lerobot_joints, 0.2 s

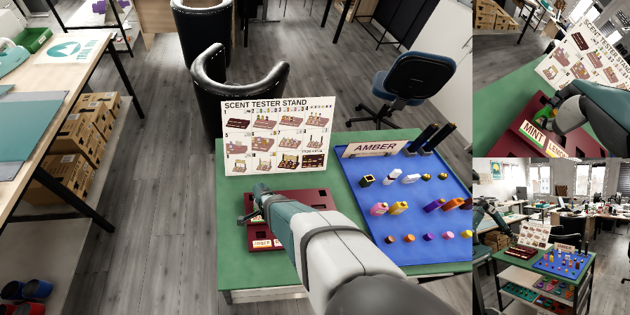R joints -91 35 111 -3 0, 33 565 87, 0 0 -100, -2 100 0, 17, tips 14 31 124, 21 62 126, 4 63 125. Torso joints 692. Base. Head 87 53. Camera -56 248 776, 3 61 -80, 100 -5 0
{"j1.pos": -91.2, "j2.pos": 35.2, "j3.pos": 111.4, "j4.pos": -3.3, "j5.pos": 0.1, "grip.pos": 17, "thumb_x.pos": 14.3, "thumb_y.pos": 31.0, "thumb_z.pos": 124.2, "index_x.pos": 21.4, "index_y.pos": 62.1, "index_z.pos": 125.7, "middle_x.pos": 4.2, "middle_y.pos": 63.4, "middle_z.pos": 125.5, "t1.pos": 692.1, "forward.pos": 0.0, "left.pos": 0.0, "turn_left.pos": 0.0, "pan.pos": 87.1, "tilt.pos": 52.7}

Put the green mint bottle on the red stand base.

{"j1.pos": -91.2, "j2.pos": 35.1, "j3.pos": 111.4, "j4.pos": -3.2, "j5.pos": 0.1, "grip.pos": 3, "thumb_x.pos": 15.2, "thumb_y.pos": 37.9, "thumb_z.pos": 122.8, "index_x.pos": 20.9, "index_y.pos": 57.0, "index_z.pos": 124.7, "middle_x.pos": 3.7, "middle_y.pos": 61.3, "middle_z.pos": 125.0, "t1.pos": 692.2, "forward.pos": 0.0, "left.pos": 0.0, "turn_left.pos": 0.0, "pan.pos": 87.1, "tilt.pos": 52.7}
